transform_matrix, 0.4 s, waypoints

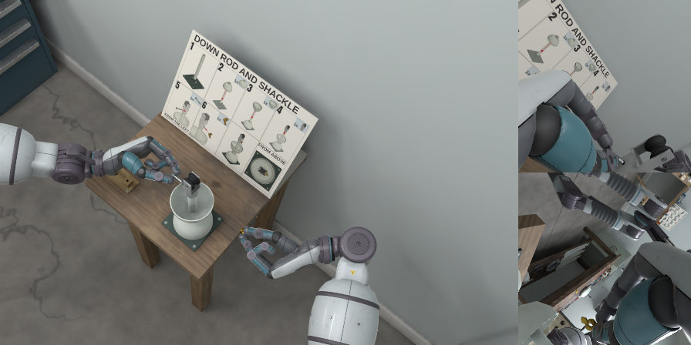R 671 -155 224, -2 100 -2, -94 -2 -34, 0, tips 22 48 153, 25 67 155, 9 56 78. L 687 86 224, 2 -100 2, -100 -2 0, 0, tips 22 -46 153, 25 -70 154, 9 -56 79. Base. Camera 316 -287 1368, 40 16 -90, 57 -82 11
right matrix: 0.341 -0.940 -0.017 0.671 -0.016 -0.024 1.000 -0.155 -0.940 -0.340 -0.024 0.224; gripper: 0.000; thumb: 0.022 0.048 0.153; index: 0.025 0.067 0.155; middle: 0.009 0.056 0.078
left matrix: 0.001 -1.000 0.015 0.687 0.016 -0.015 -1.000 0.086 1.000 0.001 0.016 0.224; gripper: 0.000; thumb: 0.022 -0.046 0.153; index: 0.025 -0.070 0.154; middle: 0.009 -0.056 0.079
base: 0.000 0.000 0.000

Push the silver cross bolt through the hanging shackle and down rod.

right matrix: 0.341 -0.940 -0.017 0.671 -0.016 -0.024 1.000 -0.155 -0.940 -0.341 -0.024 0.224; thumb: 0.023 0.054 0.151; index: 0.026 0.060 0.153
left matrix: 0.000 -1.000 0.015 0.686 0.016 -0.015 -1.000 0.080 1.000 0.001 0.016 0.225; thumb: 0.026 -0.063 0.147; index: 0.027 -0.056 0.149; middle: 0.009 -0.055 0.080
